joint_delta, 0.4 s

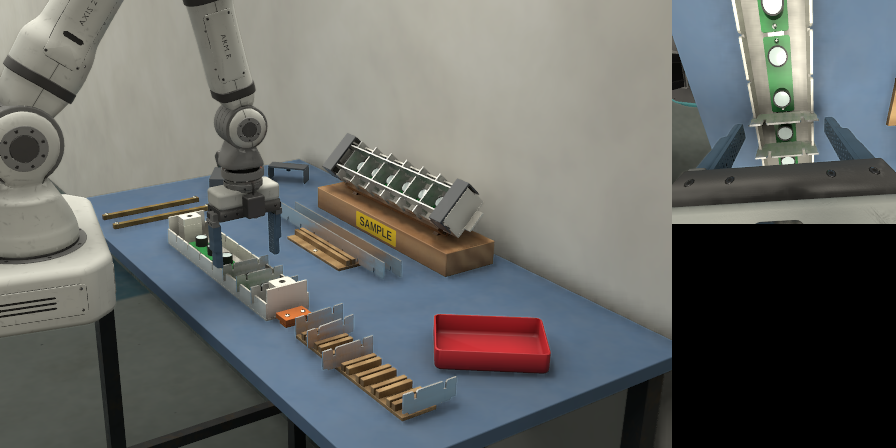R joints -7 29 139 0 12 -96, 403 41 60, 1 0 -100, 98 21 1, 96. Torso joints 532. Base. Camera 35 -1371 670, 33 87 -36, 94 -35 0

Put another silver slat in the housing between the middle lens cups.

R641471473510556345507 B500500500
